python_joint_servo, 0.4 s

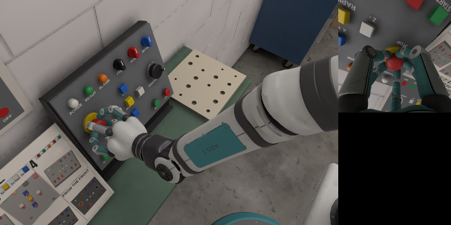R joints -20 25 128 -153 43 102, 674 138 224, 92 0 -38, 16 91 38, 32, tips 0 -24 146, 21 -12 146, 18 15 146, -9 22 146, -23 -6 145. Torso joints 774. Base. Camera 335 341 831, 31 -47 -83, -81 -59 4
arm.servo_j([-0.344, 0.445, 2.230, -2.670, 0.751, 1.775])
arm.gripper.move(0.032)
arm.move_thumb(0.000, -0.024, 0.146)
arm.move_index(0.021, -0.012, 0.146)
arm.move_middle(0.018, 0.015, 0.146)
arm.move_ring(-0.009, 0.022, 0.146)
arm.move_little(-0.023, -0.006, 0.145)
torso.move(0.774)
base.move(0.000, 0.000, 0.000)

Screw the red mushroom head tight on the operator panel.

arm.servo_j([-0.343, 0.444, 2.230, -2.671, 0.749, 1.796])
arm.gripper.move(0.033)
arm.move_thumb(0.000, -0.025, 0.146)
arm.move_index(0.022, -0.012, 0.146)
arm.move_middle(0.018, 0.017, 0.146)
arm.move_little(-0.024, -0.006, 0.145)
